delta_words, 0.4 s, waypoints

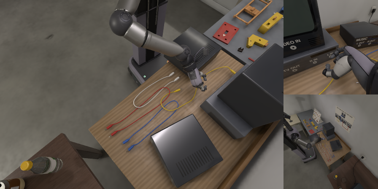R 306 694 359, 76 65 2, -9 14 -99, 12, tips 14 22 90, 14 57 91, 5 37 62, -9 33 55. Base. Camera 1560, -1 92 40, 100 2 0

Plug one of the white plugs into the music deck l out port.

R left 59 down 17 away 20 tipnear 5 ccw 29 tipleft 4 open 1t500499501i500501501m500500499r500500499 B500500500
